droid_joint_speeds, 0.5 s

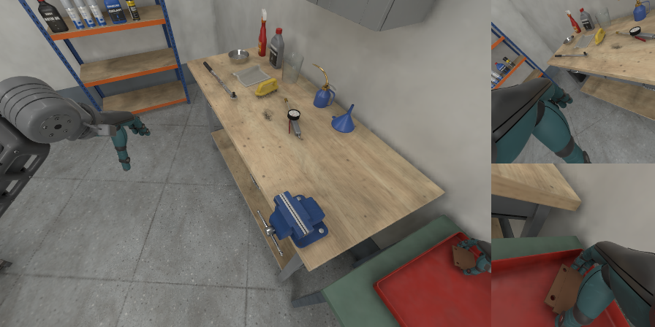R joints -3 68 -10 61 75 -31 -1, 444 -739 30, -1 -2 -100, 92 -40 0, 75, tips 15 3 124, 24 93 126, 6 92 126, -10 43 56. L joints 58 58 -36 112 59 -92 37, 557 308 397, 0 0 -100, -100 0 0, 96, tips 15 12 123, 21 -106 124, 4 -106 125, -13 -107 122. Torso joints 440. Base. Camera 234 6 777, 61 4 -79, 7 -100 0

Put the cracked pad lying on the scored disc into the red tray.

[0.03, -0.03, -0.01, -0.03, -0.01, 0.00, -0.03, 0.37, 0.000, 0.000, 0.000, 0.000, 0.000, 0.000, 0.000, 0.000, 0.000, 0.000, 0.000, 0.000, 0.00, 0.00, 0.00, 0.00, 0.00, 0.00, 0.00, 0.00, 0.000, 0.000, 0.000, 0.000, 0.000, 0.000, 0.000, 0.000, 0.000, 0.000, 0.000, 0.000, 0.000, 0.000, 0.000, 0.000]
